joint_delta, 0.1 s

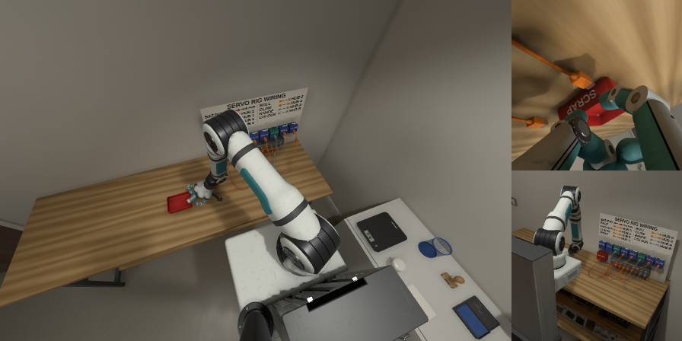R joints -22 60 103 -83 -36 25, 516 347 55, 5 66 -75, 6 75 66, 35, tips 0 28 100, 17 -6 147, 16 19 107, -16 18 107, -17 -6 147. Torso joints 875. Camera 10 165 949, 53 -19 -83, -33 -95 0

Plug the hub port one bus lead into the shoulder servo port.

R500526481504499487500i500500500m500500500r500501500l501500501
